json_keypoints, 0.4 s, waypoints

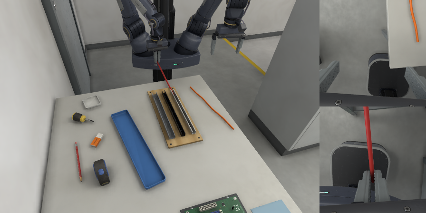R 296 -77 27, 1 0 -100, 19 -98 0, 6. L 511 224 185, 0 0 -100, 0 -100 0, 110. Base. Camera 1358 -155 650, -73 7 -68, 9 100 0
{"right": {"points": [295.3, -76.5, 147.0, 293.9, -64.0, 27.0, 298.7, -89.7, 27.1]}, "left": {"points": [511.0, 224.3, 305.3, 510.7, 159.2, 185.4, 510.7, 289.2, 185.3]}, "base": [0.0, 0.0, 0.000]}

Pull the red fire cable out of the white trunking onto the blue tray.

{"right": {"points": [255.8, -83.2, 227.0, 253.7, -73.5, 107.0, 257.5, -93.2, 107.0]}, "left": {"points": [510.9, 223.9, 305.0, 510.8, 158.9, 185.0, 510.8, 288.9, 185.0]}}
